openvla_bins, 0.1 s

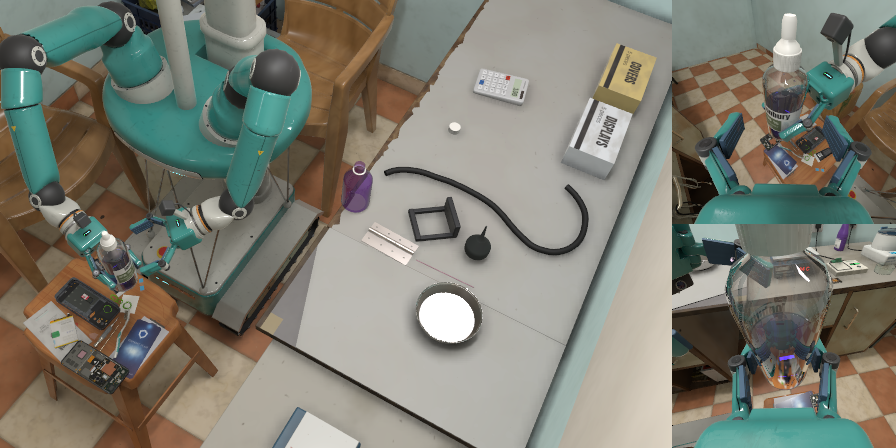R -453 105 1460, 71 71 -2, -63 62 -46, 57. L -414 57 1430, -90 43 6, -34 -79 51, 96. Camera 1403, 5 -55 -83

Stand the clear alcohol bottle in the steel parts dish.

128 128 128 128 128 128 127 119 131 127 128 128 128 255
